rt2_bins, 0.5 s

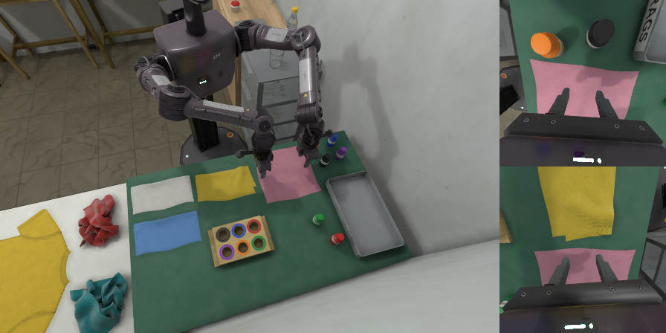R 568 -11 61, 8 -1 -100, -96 28 -8, 50. L 624 181 59, 7 -1 -100, 96 -28 7, 50. Base. Camera 925 -330 996, -38 27 -89, 54 84 3

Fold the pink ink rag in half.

0 136 137 126 130 143 122 138 143 134 127 130 143 120 138 128 128 128
